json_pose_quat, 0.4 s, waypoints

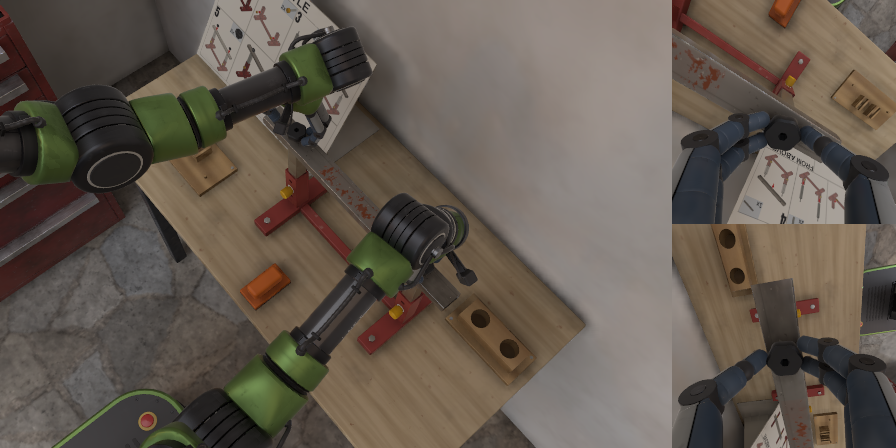R 685 -159 283, 0 0 -100, -100 7 0, 29, tips 0 -24 146, 12 21 146, -12 23 147. L 685 162 282, 0 0 -100, -48 88 0, 29, tips 0 24 145, 12 -22 146, -12 -22 146. Base. Camera 299 -334 1270, 30 29 -91, 76 -65 4
{"right": {"position": [0.685, -0.159, 0.283], "rotation": [0.001, -0.682, 0.732, -0.001], "gripper": 0.029, "thumb": [0.000, -0.024, 0.146], "index": [0.012, 0.021, 0.146], "middle": [-0.012, 0.023, 0.147]}, "left": {"position": [0.685, 0.162, 0.282], "rotation": [0.001, 0.247, -0.969, 0.000], "gripper": 0.029, "thumb": [0.000, 0.024, 0.145], "index": [0.012, -0.022, 0.146], "middle": [-0.012, -0.022, 0.146]}, "base": [0.000, 0.000, 0.000]}

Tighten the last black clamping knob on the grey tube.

{"right": {"position": [0.684, -0.159, 0.282], "rotation": [0.000, -0.437, 0.899, 0.001], "gripper": 0.011, "thumb": [0.000, -0.010, 0.141], "index": [0.012, 0.013, 0.143], "middle": [-0.012, 0.012, 0.143]}, "left": {"rotation": [0.002, -0.048, -0.999, -0.001], "gripper": 0.010, "thumb": [0.000, 0.005, 0.138], "index": [0.012, -0.008, 0.141], "middle": [-0.012, -0.009, 0.141]}}
